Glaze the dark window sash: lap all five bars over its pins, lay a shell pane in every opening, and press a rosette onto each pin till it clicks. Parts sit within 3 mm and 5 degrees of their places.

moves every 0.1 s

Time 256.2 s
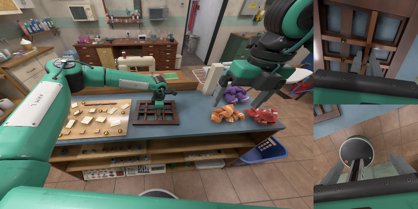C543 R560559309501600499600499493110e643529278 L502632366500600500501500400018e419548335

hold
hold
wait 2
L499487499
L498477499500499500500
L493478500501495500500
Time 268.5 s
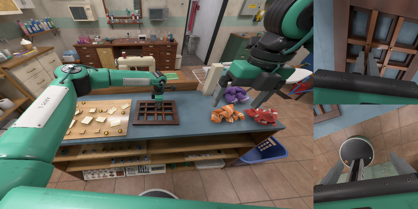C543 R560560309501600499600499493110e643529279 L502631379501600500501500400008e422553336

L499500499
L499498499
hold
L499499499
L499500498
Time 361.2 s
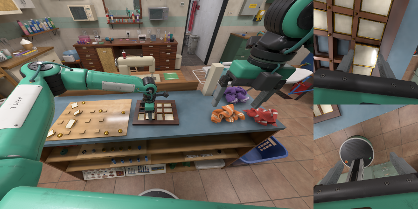C543 R560559309501600499600499493110e643529278 L489629358500600500502500400056e403549331

L500505499
L499504499
hold
hold
hold
L500499499500500500510
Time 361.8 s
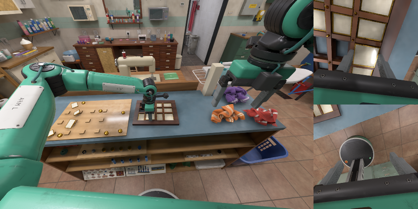C543 R560559309501600499600499493110e643529278 L489631358500600500502500400056e404550331

L500499499500500500508
hold
hold
L499499499
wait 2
L499487499
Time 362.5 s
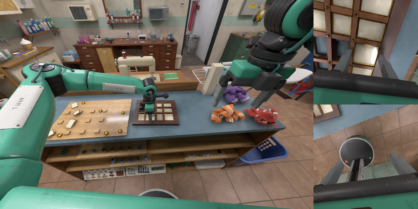C543 R560559309501600499600499493110e643529278 L489631358500600500502500400064e404550331

L498477499
L493478499500499499500
L485488499499498499496
L473493501499496499500
L463493502499495498500
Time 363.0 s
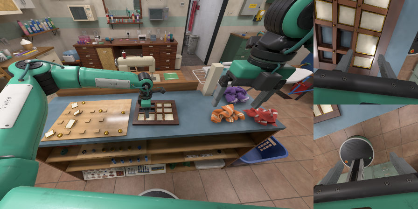C543 R560559309500600499600499493110e643529278 L483623358501600499505499400060e397546328

L452493502498494497496e459499479
L445493502498493497500e455499474
L442494502498492497496e455502471
L443495502498492497500e457505469
L443496502498492497496e459506467
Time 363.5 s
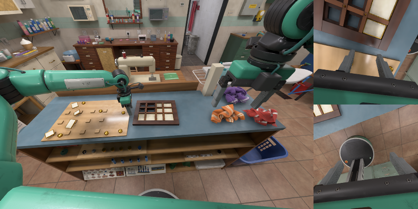C543 R560560309501600499600499493110e643529278 L456620359507600496517495402052e374547314

L443496502498492497500e463508467
L443497503498492497500e467507467
L443498503498492496500e471508468
L444498503498492496500e474506468
L444499502498492497500
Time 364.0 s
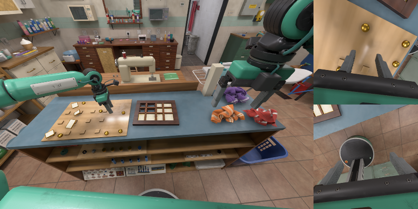C543 R560560309501600499600499493110e643529278 L427619361515599494531490405048e357551296

L444500503498492497497
L444501503499492497500
L443501503499492497500
L444501502499492496500
L445502503499492496500
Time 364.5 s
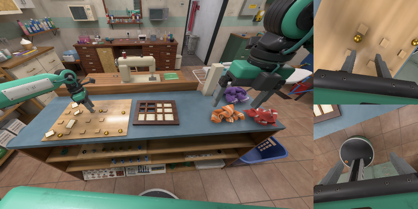C543 R560559309501600499600499493110e643529279 L397620363523597495543485411045e348555281

L445504503499492497500e493504485
L451504503500492497500e495502489
L459504502500492497500e497500493
L468503501500494498500e498502496
L476503501500495499500
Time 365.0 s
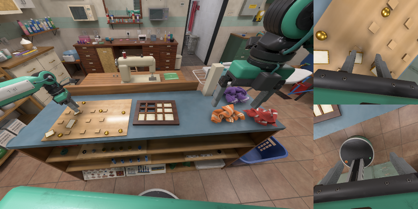C543 R560559309501600499600499493110e644529279 L373622365529596497554481418045e345557275

L485503500500496500500
L491502500
L497501500500499500500
hold
L501499499
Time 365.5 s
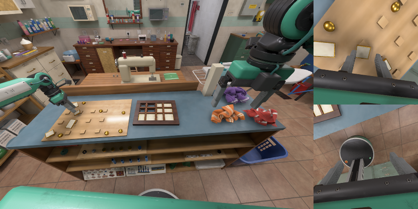C543 R560560309501600499600499493110e644529279 L368624365530595498557481420045e344558274

hold
hold
hold
L502498499
hold
L502498499
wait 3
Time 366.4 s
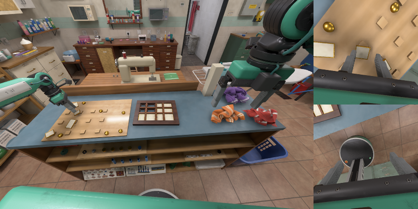C543 R560560309501600499600499493110e644529279 L369624365530595498557481420045e344558274

L500503500502500502500
L499507500504499503500
L499509500
L500509499
L501510500
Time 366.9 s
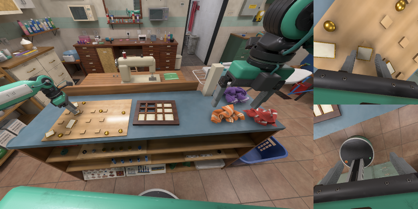C543 R560560309501600499600499493110e644529279 L368628366527596502558485420045e344558273

L501510499
L501507499
hold
hold
L501499499500500501496
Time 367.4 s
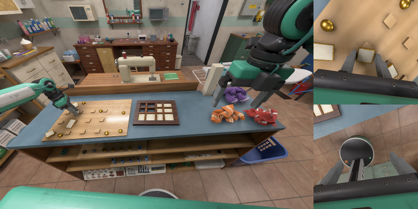C543 R560560309501600499600499493110e644529279 L368631366527596502558485420045e344559274

hold
L501499499500500500500
L500498499500500500496
hold
L501498499500500500496
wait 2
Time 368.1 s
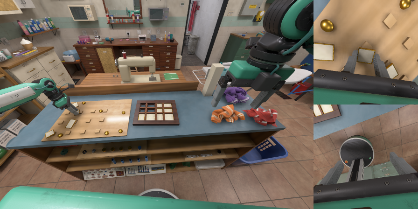C543 R560560309501600499600499493110e644529279 L368631366527596501558485420038e344559274

hold
hold
L501487499
L502476499
L507477500501501501500
L515487501500502501500
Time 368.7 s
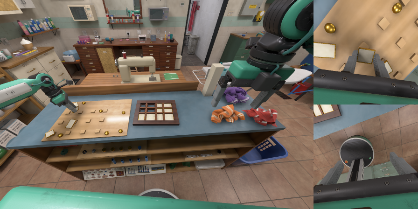C543 R560560309501600499600499493110e644529279 L370624366526596502558486420038e344558273

L526492503500504502500
L536493505500506503500e507494516
L545493507500507503500e511491524
L553493508500508503500
L556494508500509504500
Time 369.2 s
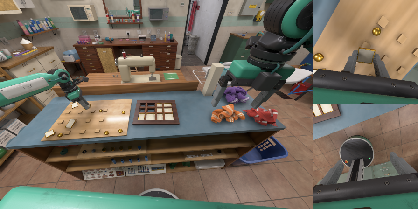C543 R560559309501600499600499493110e643529279 L391621370521598498548488413038e348554282

L556495508501509504500
L556497509501509504500
L556498509501509504500e524492535
L555499509501509504500e527492536
L556500509501509503500e529493535
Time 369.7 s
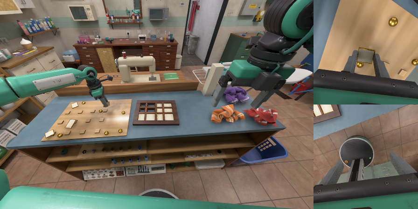C543 R560559309501600499600499493110e643529278 L420620375513599497534492406038e359551299

L556501508501509503500
L555502508501509504500
L555502509502509504500
L555504509502508503500
L555504509502508503500e544497532
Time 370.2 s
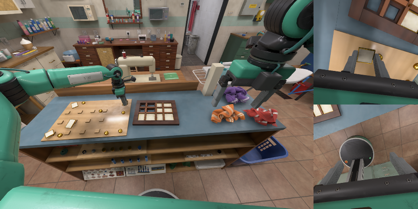C543 R560559309501600499600499493110e643529278 L449622380506600497519496402038e377549316

L554505509502509503500
L548506508502509503500
L541507506502509502500
L532506505502507502500
L524504504501506501500
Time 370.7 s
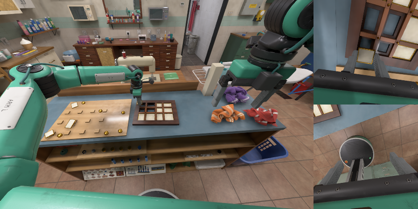C543 R560559309501600499600499493110e643529278 L471625384501600500505500400038e397549328

L515504502501504501500
L508503501
L503502499500501500500
L501500499
hold
hold
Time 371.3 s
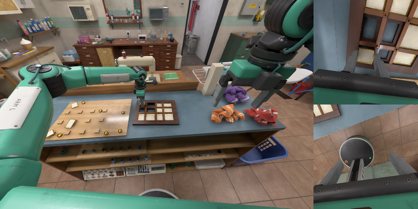C543 R560559309501600499600499493110e643529278 L474627385500600500502500400038e401550330

hold
L499499499
L498499499
L497499499
hold
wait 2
